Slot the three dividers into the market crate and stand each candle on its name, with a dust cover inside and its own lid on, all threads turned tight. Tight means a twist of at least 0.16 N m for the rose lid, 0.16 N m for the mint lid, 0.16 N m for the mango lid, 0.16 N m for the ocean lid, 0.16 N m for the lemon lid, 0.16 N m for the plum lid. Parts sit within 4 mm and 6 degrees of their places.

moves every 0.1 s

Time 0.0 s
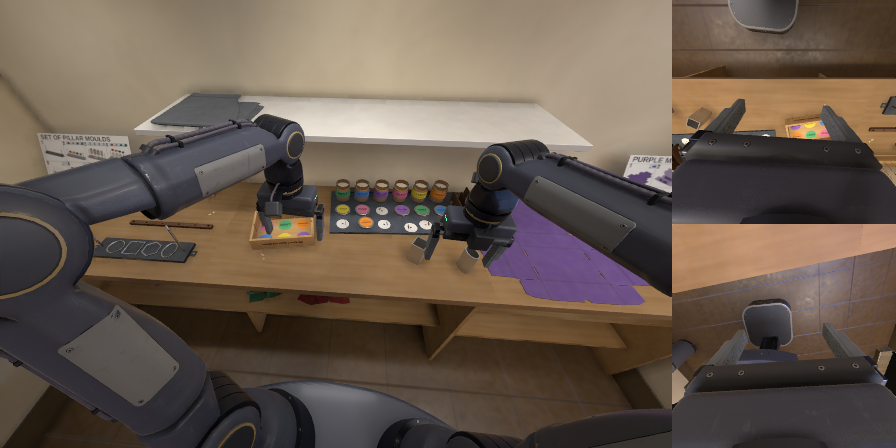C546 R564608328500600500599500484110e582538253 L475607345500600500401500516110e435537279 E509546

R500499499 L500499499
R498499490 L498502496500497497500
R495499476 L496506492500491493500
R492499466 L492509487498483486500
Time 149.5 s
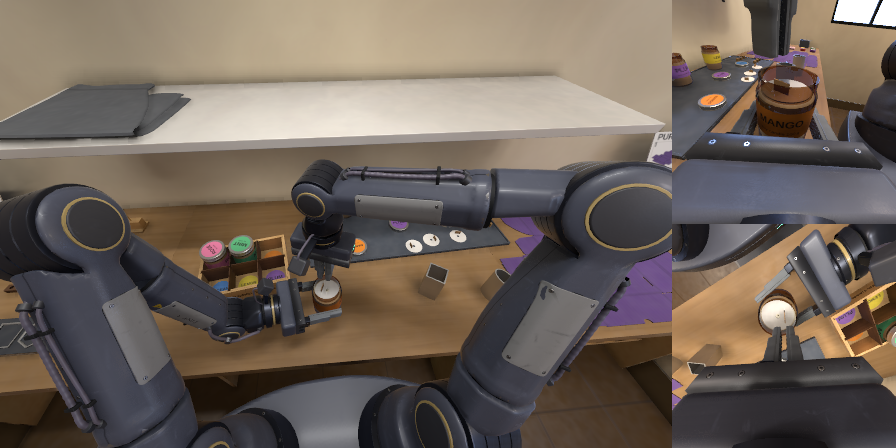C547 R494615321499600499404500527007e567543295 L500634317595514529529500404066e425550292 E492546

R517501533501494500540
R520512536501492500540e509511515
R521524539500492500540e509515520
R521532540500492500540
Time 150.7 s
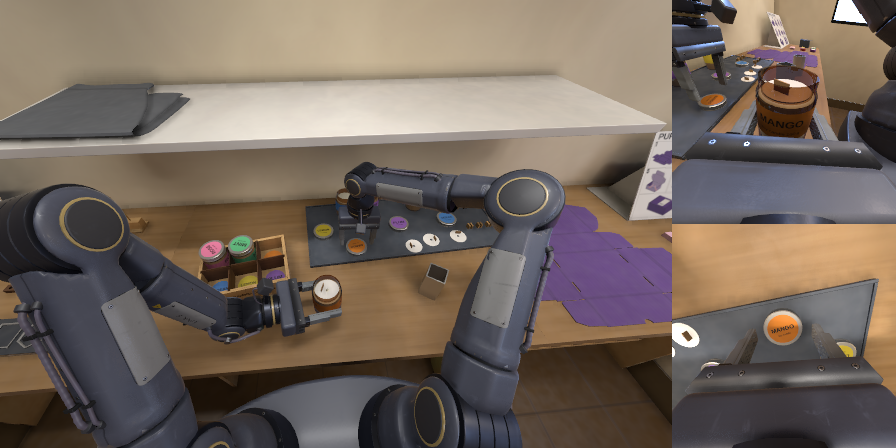C547 R515648370500600500400500496079e572565320 L500634317595514529529500404066e425550291 E492546

R503511509
R501506502
hold
hold
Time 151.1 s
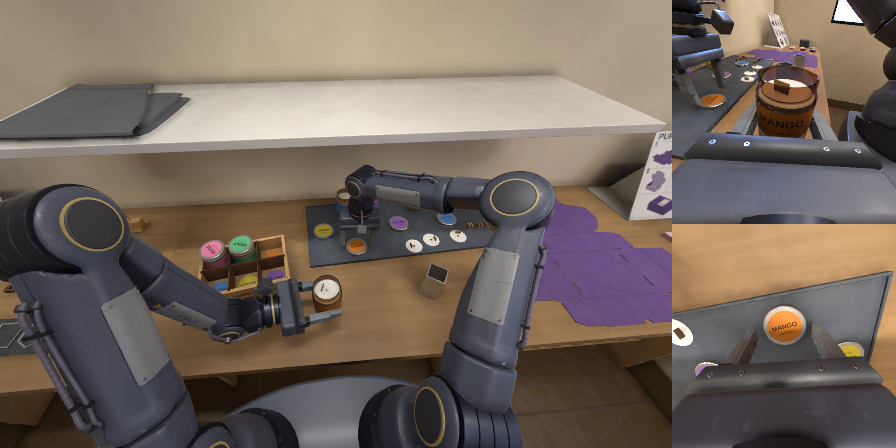C547 R516650371500600500400500495079e572567322 L500634317595514529529500404066e425550291 E492546

hold
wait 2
R499504498
R499509498500500501500
R499511498
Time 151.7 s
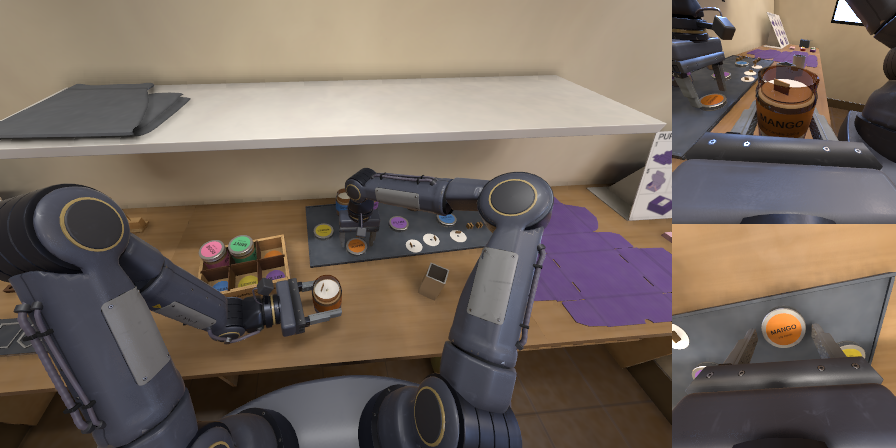C547 R516653371500600500400500495079e572568322 L500634317595514529529500404066e425550292 E492546

R500511499
R500509499
R500506499
hold
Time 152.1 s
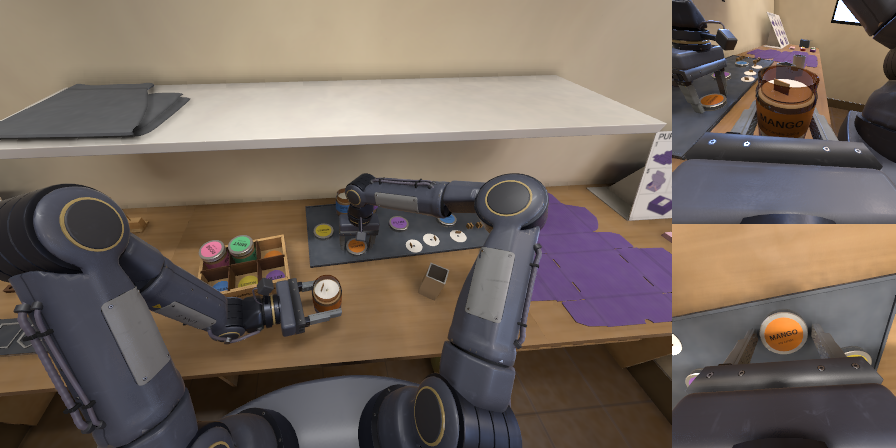C547 R516656371500600500400500495079e572569324 L500634317595514529529500404066e425550291 E492546

hold
R500499499500500500460
R500499499500500500460
R500499499500500500460
hold
R499499499500500500460
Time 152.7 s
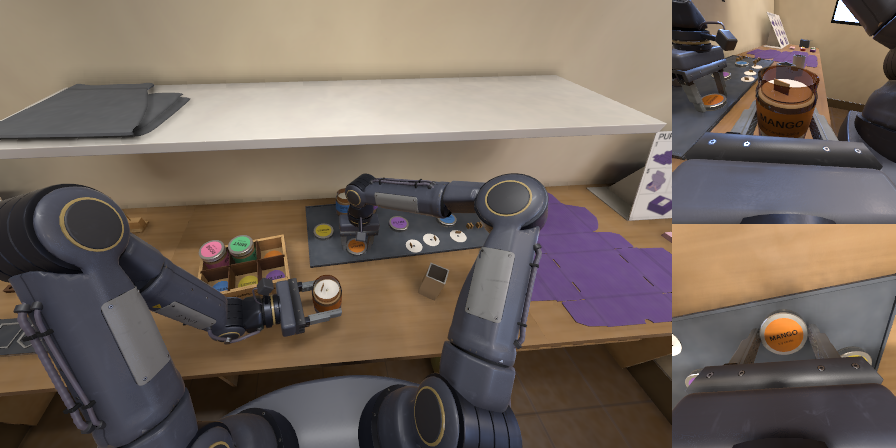C547 R516656371500600500400500495067e572569324 L500634317595514529529500404066e425550292 E492546

R499500499500500500490
R500499499500500500490
R501494499500500500490
R500487498500499500500
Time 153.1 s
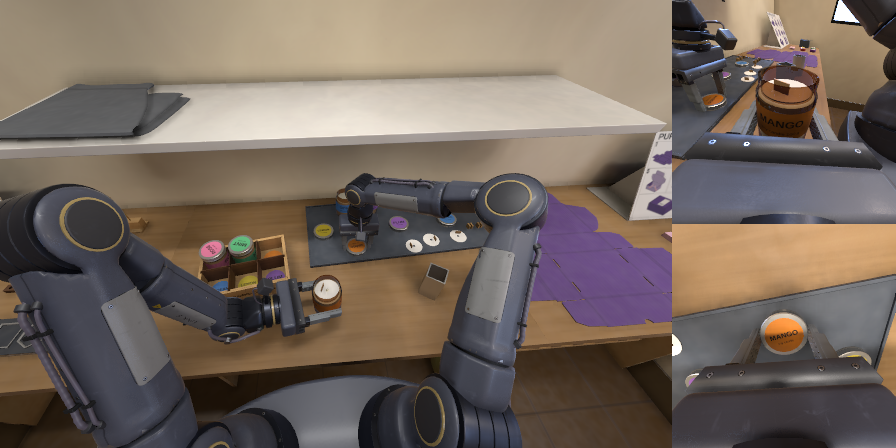C547 R516656371500600500400500495066e572569323 L500634317595514529529500404066e425550291 E492546

R496478489500498500500
R492471477500497500500e503485487
R489466466500495500500
R487464460500493499500
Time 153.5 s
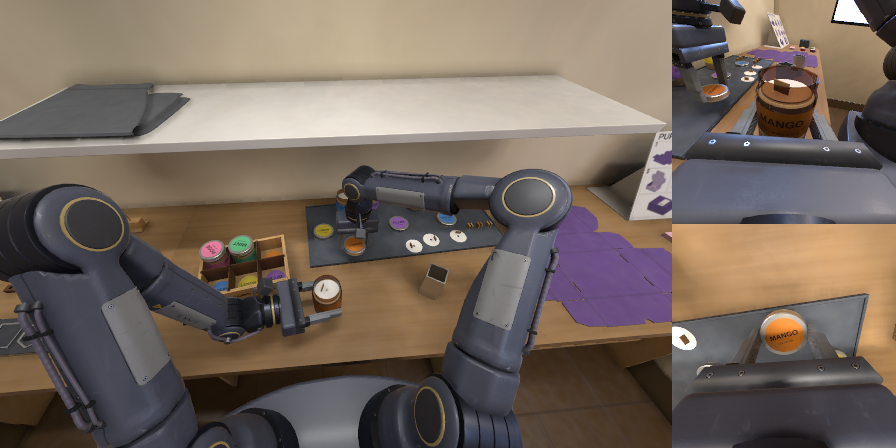C547 R513645362499600500400500490066e573562318 L500634317595514529529500404066e425550292 E492546

R487463457500492500500
R487462457500492500500
R489459460499492500500
R490456464499492500500
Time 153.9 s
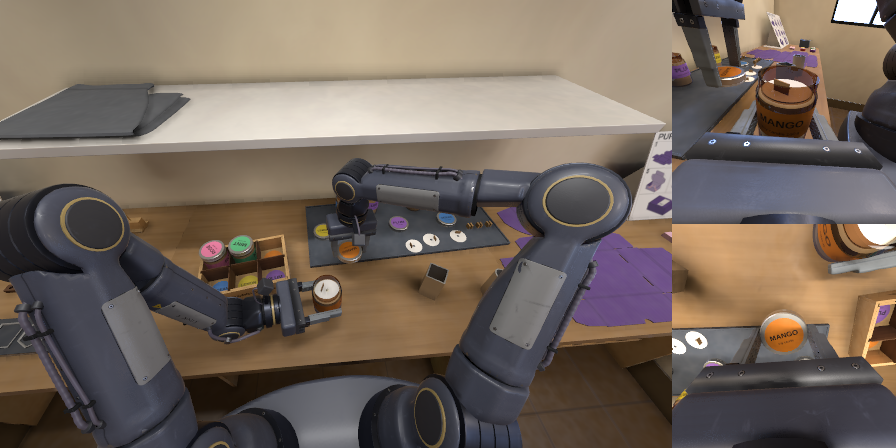C547 R508629345500600500402500479066e574552307 L500634317595514529529500404066e425550292 E492546

R488456463499492500500
R485463459500492500500
R482476454500492500500
R480487450500492500500
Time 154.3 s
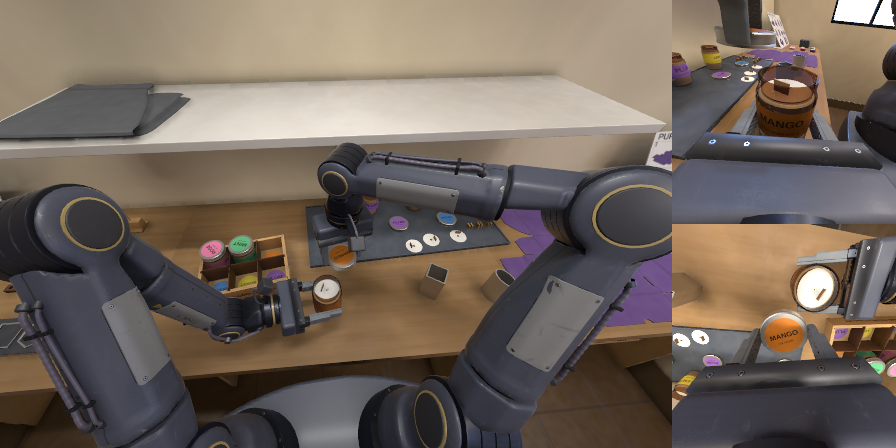C547 R502614328500600501405500467066e573546296 L500634317595514529529500404066e425550292 E492546

R481499456499494500500
R485505465499496500500
R492508480
R497507493
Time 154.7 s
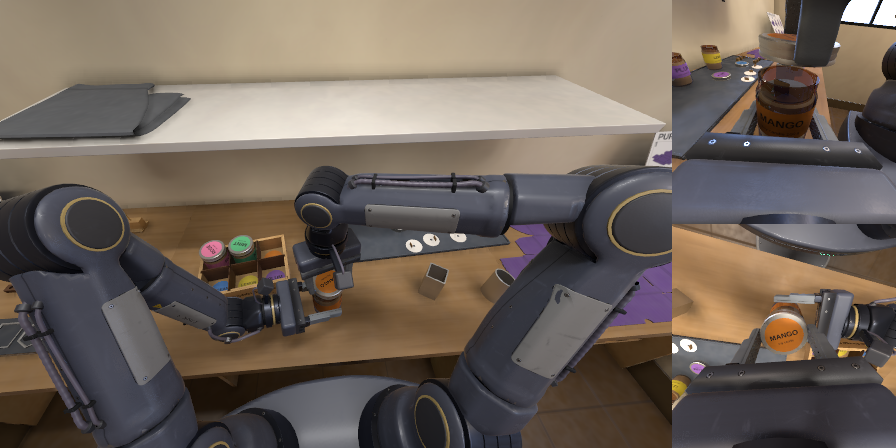C547 R496615314500600500408500461066e570544295 L500634317595514529529500404066e425550292 E492546

R500504499
hold
hold
hold
R500500499500499500500
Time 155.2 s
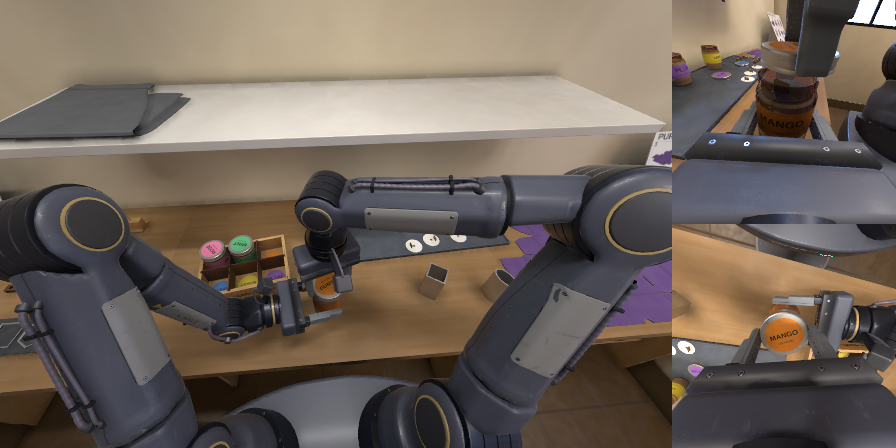C547 R496616314500600500408500461066e570544295 L500634317595514529529500404066e425550292 E492546

hold
hold
hold
R499501502
R497504505
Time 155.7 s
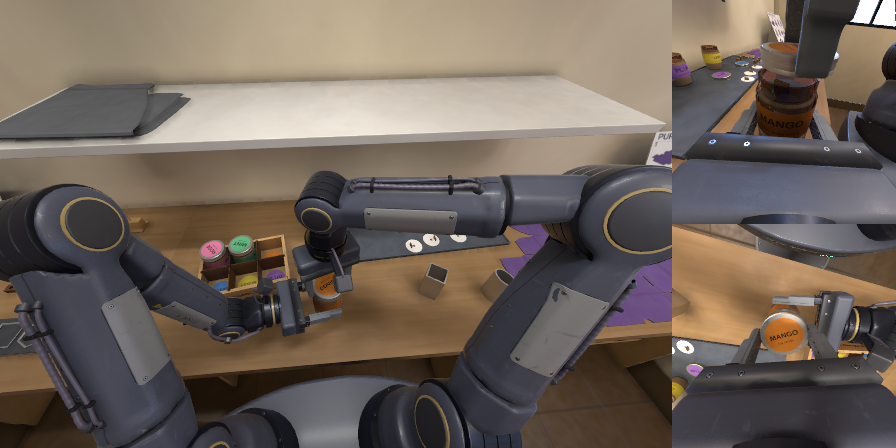C547 R495616314500600500408500460066e570544296 L500634317595514529529500404066e425550292 E492546

R497506504
R499506501
R500506499
R500506499
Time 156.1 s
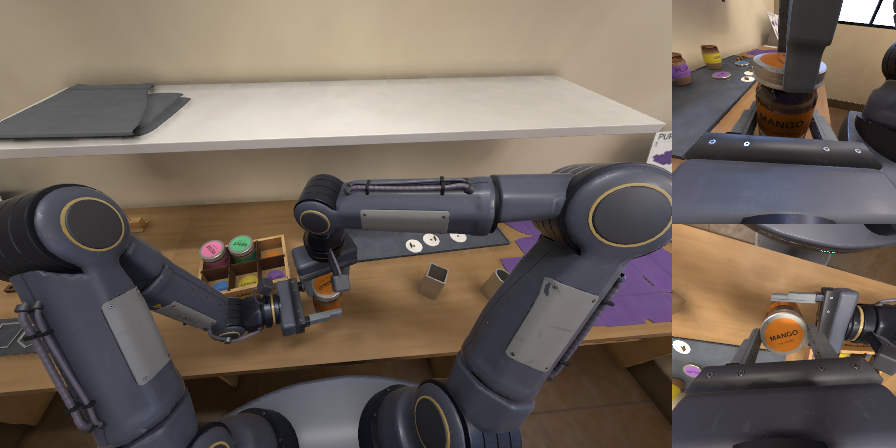C547 R495619315500600500408500461066e569545298 L500634317595514529529500404066e425550292 E492546

R500506499
R500505499500504500500
R500503499500523500500
R500502499500543500500
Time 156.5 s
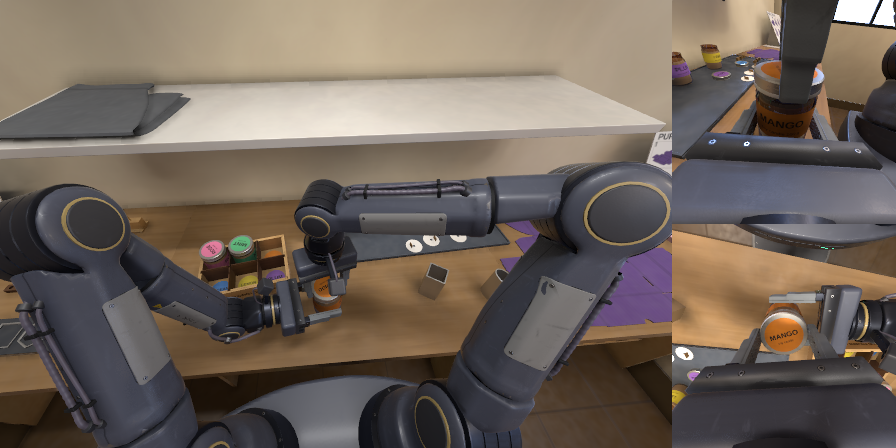C547 R495621315500600500404500473066e569545297 L500634317595514529529500404066e425550292 E492546

R500501499501553500500
R500501499500555500500e496494491
R500501499500556500500
R500501499500555500500
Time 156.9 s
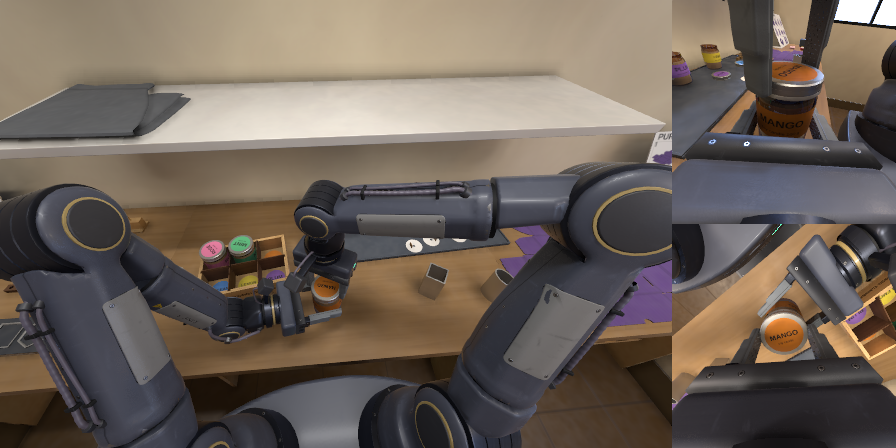C547 R494621315500600500412500548066e567542293 L500634317595514529529500404066e425550292 E492546

R500501499500556500500
R500501499500557500500
R500501499500556500500
R500501499500556500500
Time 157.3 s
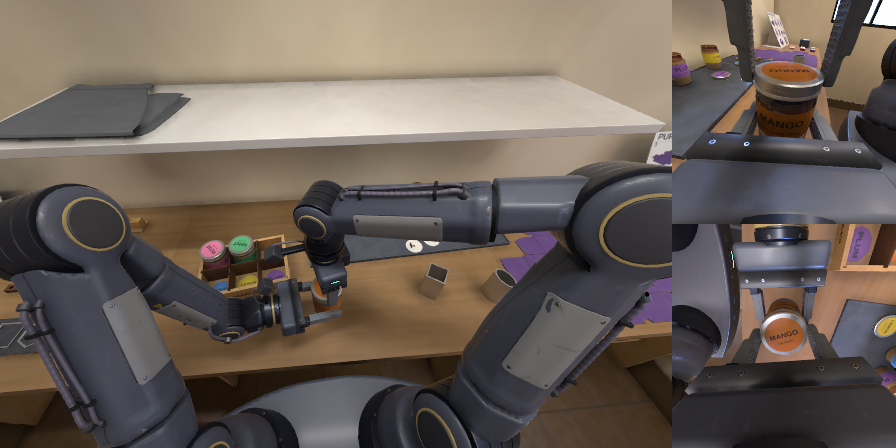C547 R494621315500600500475500597066e564540289 L500634317595514529529500404066e425550292 E492546

R500502499500556500500
R500502500500557500500
R500501499500557500500
R501501499500556500500
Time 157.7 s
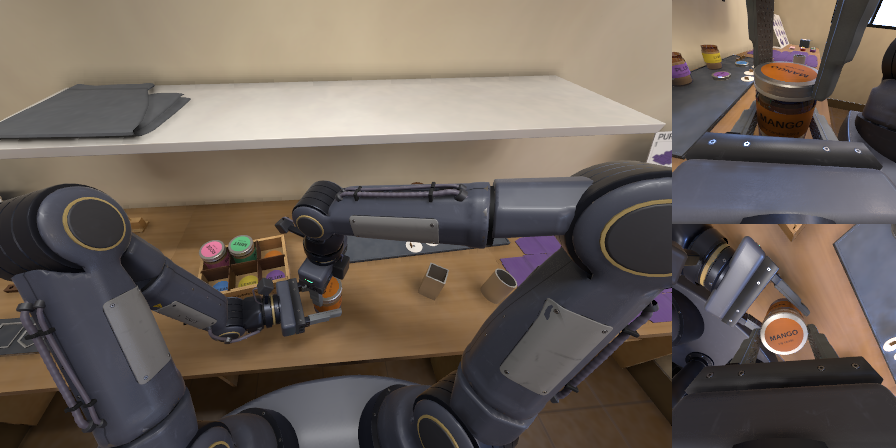C547 R494621316500600500551499586066e562538286 L500634317595514529529500404066e425550292 E492546

R501501499500557501500
R501502499500555501500
R500501499500556500500
R500501499500556500500
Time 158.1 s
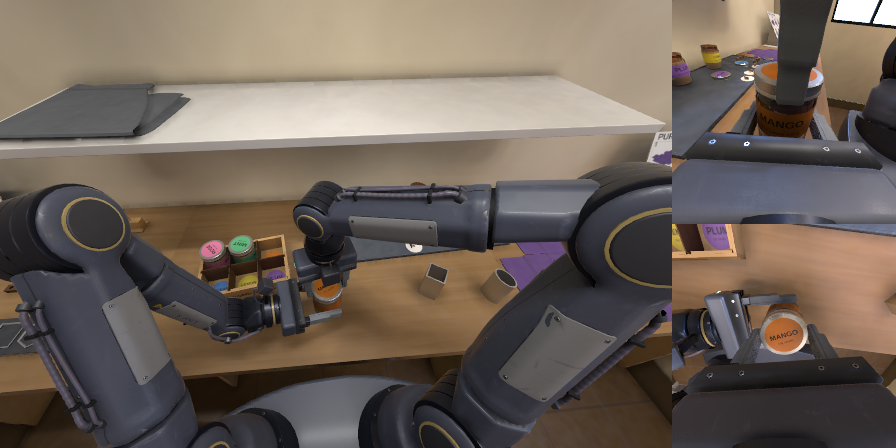C547 R495621316500600501597500522066e561537283 L500634317595514529529500404066e425550292 E492546

R500502499500557501500
R501502499500557501500
R501501499500556500500
R500501499500556500500
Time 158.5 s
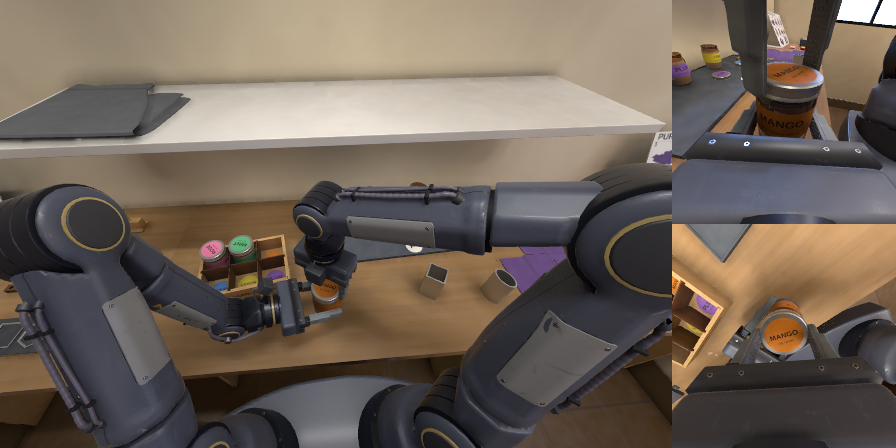C547 R495622316500600500583500444066e560536281 L500634317595514529529500404066e425550292 E492546

R500501499500555500500
R500501499500552501500
R500501499500535501500
hold
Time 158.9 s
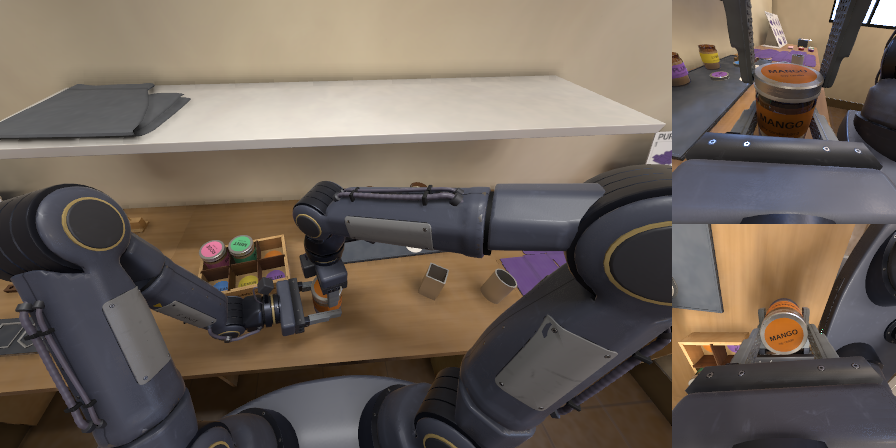C547 R495622315500600500533500405066e558535279 L500634317595514526527500404066e425550292 E492546

hold
hold
R501501500500504500516
hold
hold
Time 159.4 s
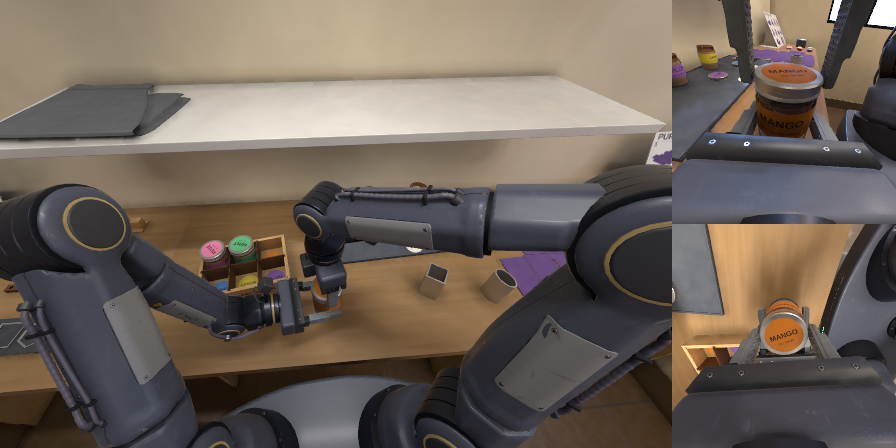C547 R495622316500600500530500405076e558535279 L500634317595514527528500404066e425550292 E492546

R500500499
R500499499501501499500
R500499499502495495500
R501499499504488489500e488501509
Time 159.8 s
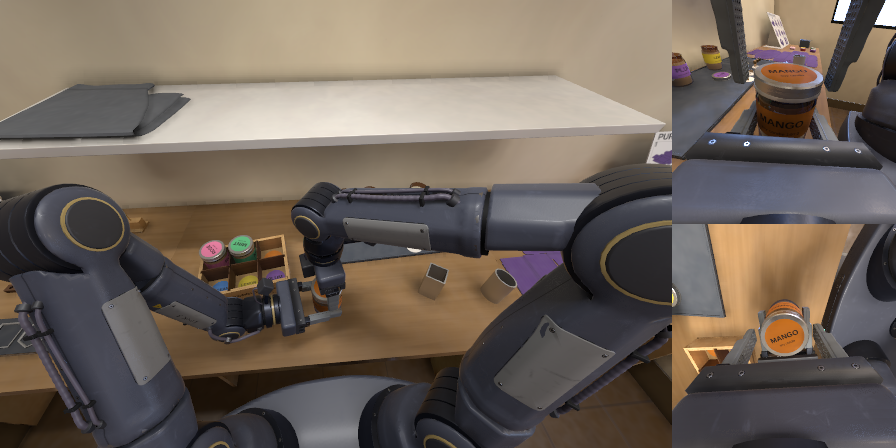C547 R495622316503600501531500405082e557535280 L500634317595514529529500404066e425550292 E492546

R501499499509480481500
R502500500513474475500
R501500500517472475500
R501499501519472477500
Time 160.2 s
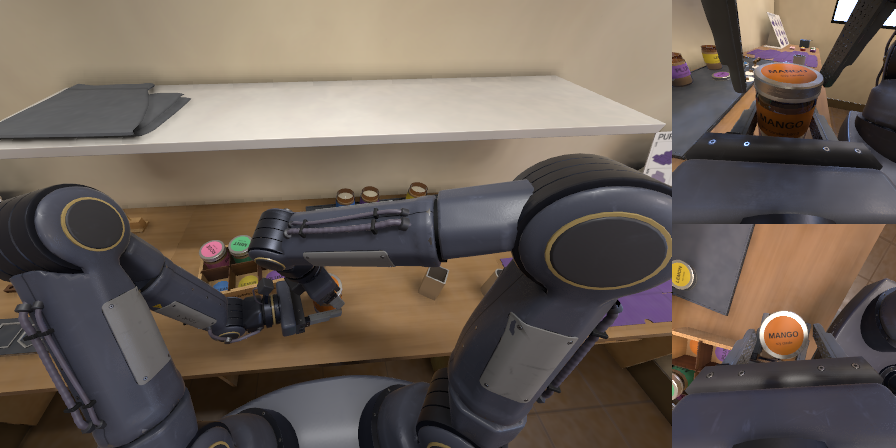C547 R495622316530592524562501421082e547536283 L500634317595514529529500404066e426550292 E492546

R501498501516477482500
R500498500512484488460
R500499500507491494460
R501499499503497498460
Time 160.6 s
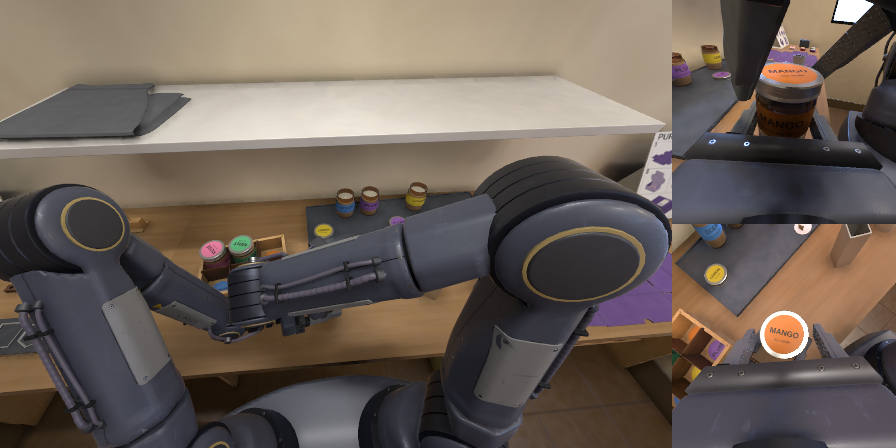C547 R495622317537579549580500440077e540535281 L500634317595514529529500404066e426550292 E492546

R501500499500500500460
R501500499500500501490
R500500499500500500490
R501499499500500500490 L501499499500500500522
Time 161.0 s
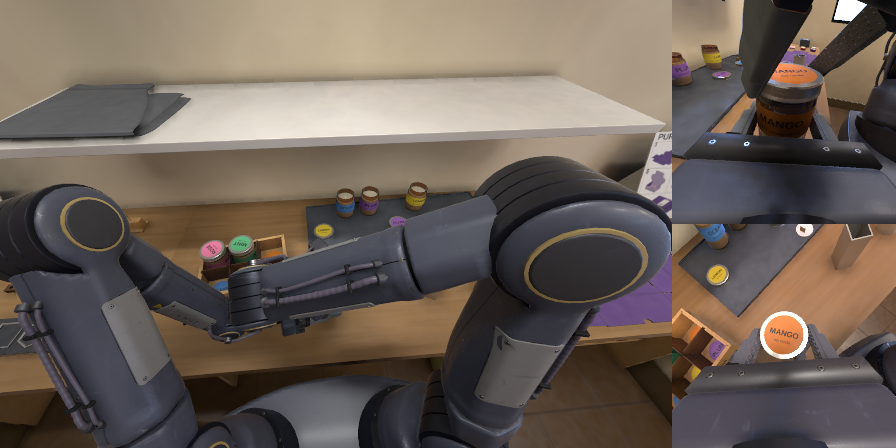C547 R495622317537579550580500440066e540535281 L500634317595514529529500404066e425550292 E492546

R500500499
hold
L500499499
hold
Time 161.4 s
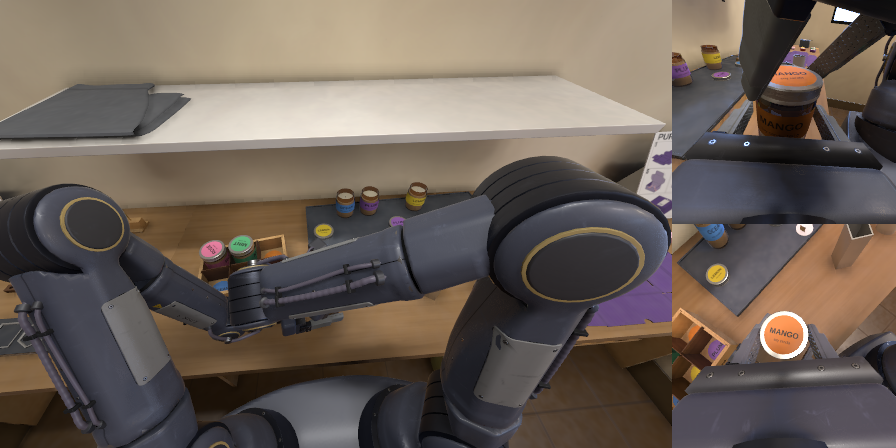C547 R495622317537579549580500440066e540535281 L500634317595514529529500404088e426550292 E492546

hold
R501496499 L500500499500500500522
R505486501498500500500
R508474504495500500500
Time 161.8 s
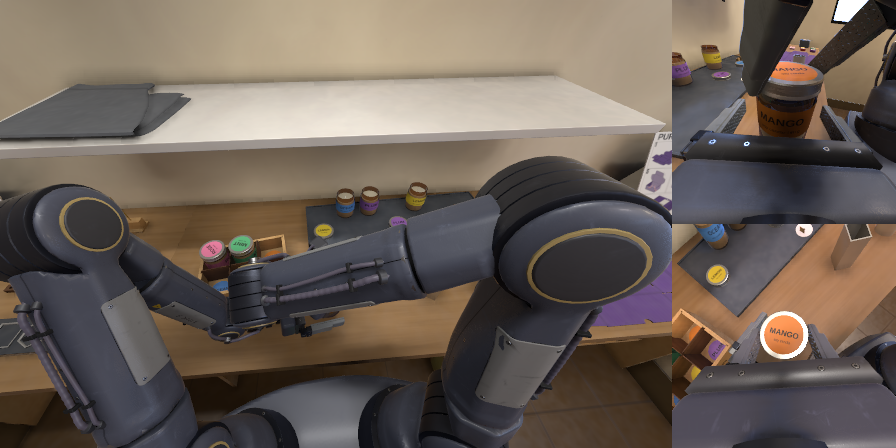C547 R496620317537579548580499440066e542535280 L500634317595514529529500404110e426550292 E492546

R505464508490501499500
R497458512486500499500
R488460523488500499500
R481467534493500499500
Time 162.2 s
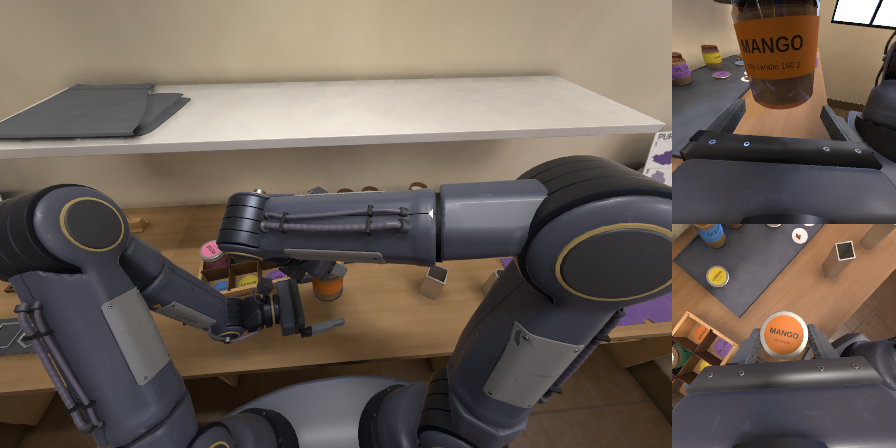C547 R495604323538586534580488441066e546535282 L500634317595514529529500404110e425550292 E492546

R476481543
R473494547
R470503548503500500500 L501499499
R467508545506500501500
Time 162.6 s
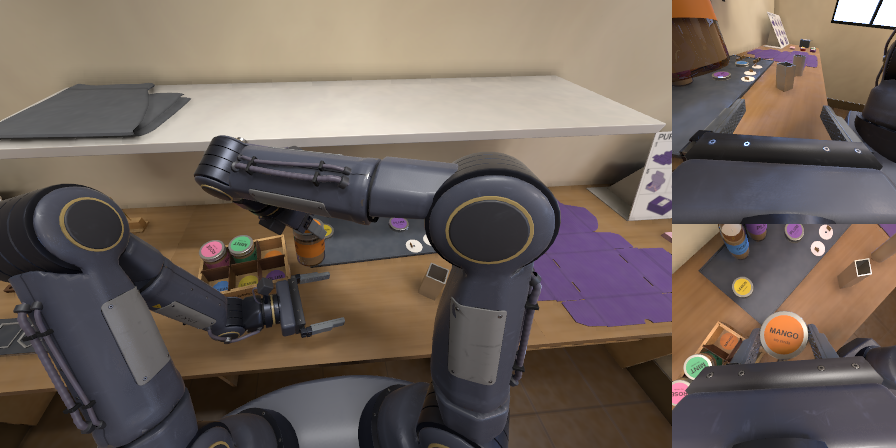C547 R484600342539586532579486441066e532540292 L500634317595514529529500404110e425550292 E492546

R463512542508499501500e462522523
R459513537509499501500
R454513530509500501500
R449513523510500501500
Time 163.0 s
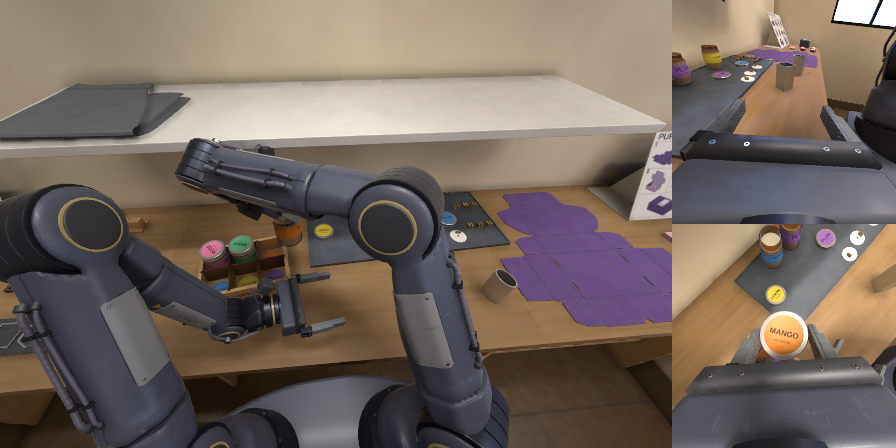C547 R467606358538583541580493440066e515550300 L500634317595514529529500404110e425550291 E492546

R454511514509500501500
R464509506507499501500
R480507502
R493506500
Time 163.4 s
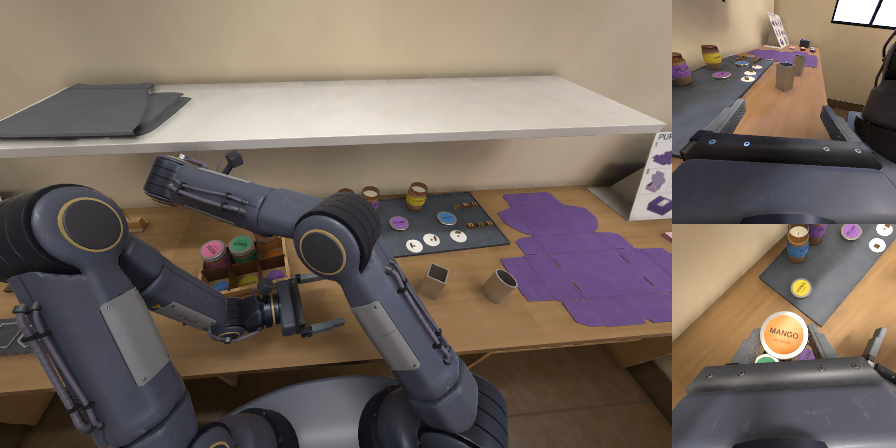C547 R452610362537579549580499440066e501560300 L500634317595514529529500404110e426550291 E492546

hold
hold
hold
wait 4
R502498499
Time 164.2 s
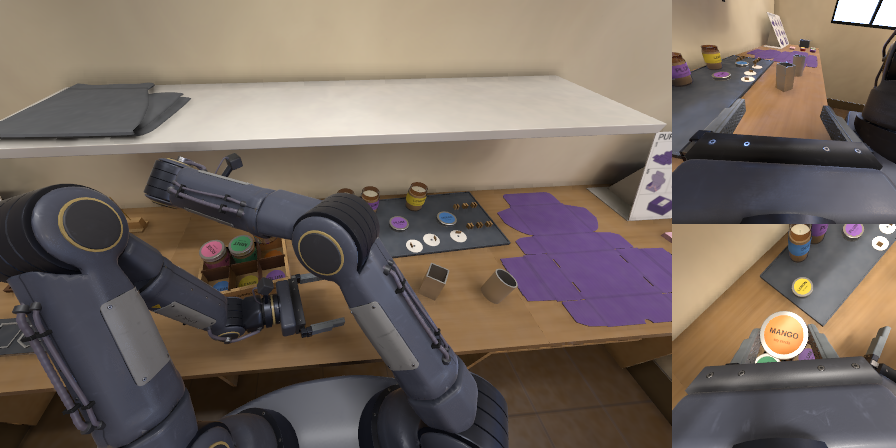C547 R451611363537579549580500440066e500560300 L500634317595514529529500404110e426550291 E492546

hold
hold
hold
R502504499
R502512500
